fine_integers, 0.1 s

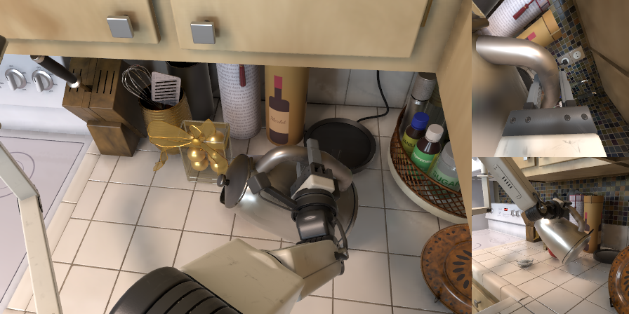R 522 247 1209, 60 80 1, 32 -26 91, 27. Camera 195 -68 1740, 33 55 -77, 81 -58 -7
52230,24723,120936,10731,18099,21187,2676

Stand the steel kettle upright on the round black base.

53665,24342,121236,12548,16747,21019,1751
